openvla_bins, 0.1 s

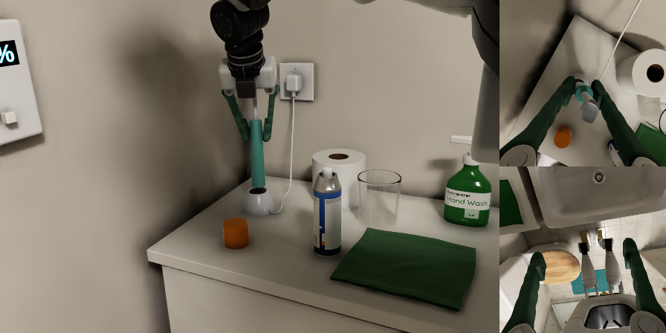R 508 -134 349, 6 94 33, 87 11 -47, 124. L 13 -69 925, 12 72 69, 99 0 -17, 24. Camera 408, -6 -94 -33

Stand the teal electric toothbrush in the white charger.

128 128 128 128 128 128 255 128 128 128 128 128 128 0
